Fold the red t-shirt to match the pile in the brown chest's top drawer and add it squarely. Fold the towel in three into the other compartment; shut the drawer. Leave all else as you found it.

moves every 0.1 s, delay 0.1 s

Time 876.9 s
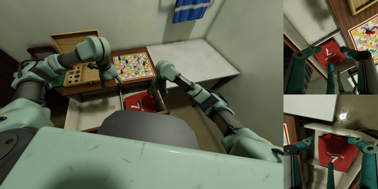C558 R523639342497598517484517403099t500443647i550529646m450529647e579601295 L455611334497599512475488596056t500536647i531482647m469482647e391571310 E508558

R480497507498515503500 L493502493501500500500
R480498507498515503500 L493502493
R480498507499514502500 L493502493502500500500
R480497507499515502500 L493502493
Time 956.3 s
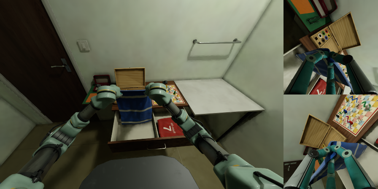C540 R512605381492556583505583444000t500497647i506503649m489508648e565614302 L453605375492556582495417556002t500504647i508492647m490494647e409607291 E495540

R501509488498500500500 L501509488498500500500
R501511486498500500500 L500510486498500500500e501510493
R502511486497500500500 L501511486497500500500
R502512485 L501512485497500500500
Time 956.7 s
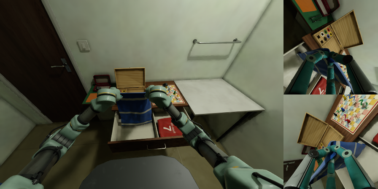C540 R513608378493558581505582443000t500497647i506503649m489508648e564617300 L454608372493558581495419558002t500504647i508492647m490494647e409609289 E495540

R502512486497500499500 L501512485497500500500
R502512486 L501513486497500500500
R502513486497500499500 L501513486497499500500
R502513485497500500500 L501513486497499500500
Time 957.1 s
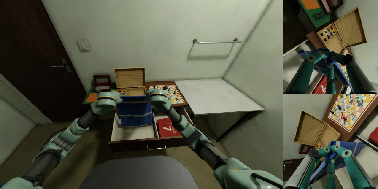C540 R513612374493560580506580440000t500497647i506504649m489508648e565620297 L454613368493561579495420560002t500504647i508492647m490494647e408612286 E495540

R502513485497500500500 L501512485
R502513485497500500500 L501512485497500500500
R502513486 L501512485
R502512486497500500500 L501512486497500500500
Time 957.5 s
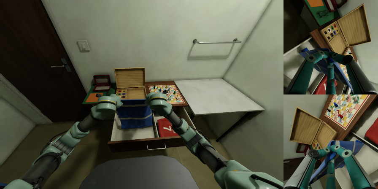C540 R513617369493562578506578438000t500497647i506504649m489508648e565623294 L454617364493563578494422562002t500504647i507492647m490494647e408615284 E495540

R502512486 L501513486497500500500
R502512486497500500500 L501513486497500500500
R502513486497500500500 L501513485497500500500
R502513485497500500500 L501513485497500500500
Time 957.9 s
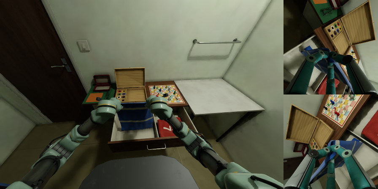C540 R514621365493565576506576436000t500497647i506504649m489508648e566625291 L455621360493565576494424565002t500504647i507492647m490494647e408617281 E495540

R502513485497500499500 L501513485497500500500
R502512485 L502512486497500499500
R502513486497500499500 L502513486
R502513486497500500500 L502513486497500500500
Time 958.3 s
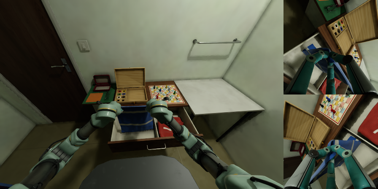C540 R514626361494567574506574434000t500497647i506504649m489508648e566628288 L455626356493567574494426567002t500504647i507492647m490494647e407619279 E495540

R502513486497500500500 L501513486497500500500
R502513485497500500500 L501513485497500500500
R502512486 L501512485497500500500
R502512486497500500500 L501512486
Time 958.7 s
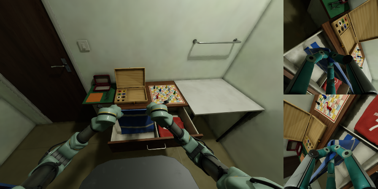C540 R515630357494569572506572431000t500497647i506504649m489508648e567630285 L456630352494569572493428569002t500504647i507492647m490494647e407622276 E495540

R501511487 L501510487498500500500
R501509489498500500500 L501509489498500500500
R501507490498500500500 L501507491498500500500
R501506492 L501507492498500500500
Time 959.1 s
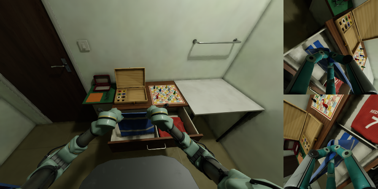C540 R515634354494571570506571430000t500497647i506504649m489508648e568632282 L456634348494571570493429571002t500504647i507492647m490494647e407623273 E495540

R501504494 L500505494
hold
L500500497
hold
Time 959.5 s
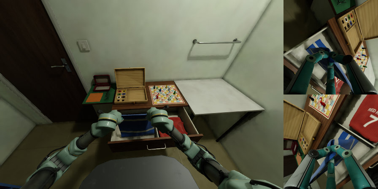C540 R515635352494571570506570429000t500497647i506504649m489508648e568632281 L456636347494572569493430572002t500504647i507492647m490494647e406624272 E495540

hold
hold
hold
hold
